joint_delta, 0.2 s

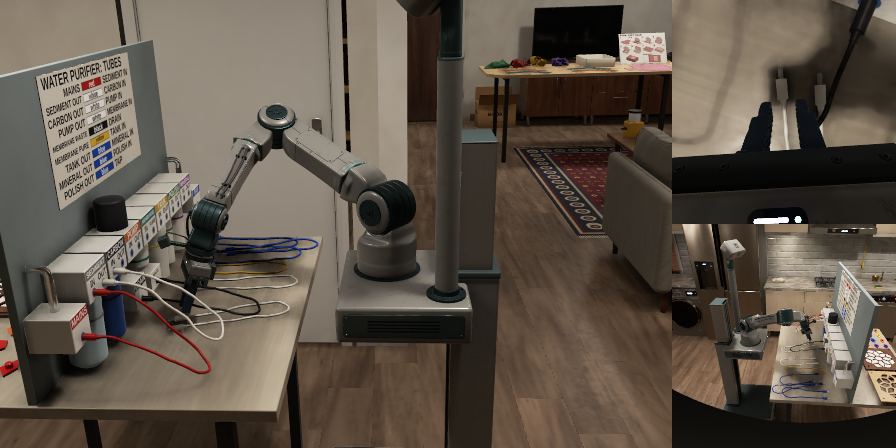R joints 39 63 74 122 -94 52 62, 535 140 62, 32 14 -94, 42 -91 1, 24. Torso joints 556. Base. Camera 22 1564 768, 10 -94 -33, -100 -9 -4

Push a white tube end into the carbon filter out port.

R478518474485474493512500 B500500500
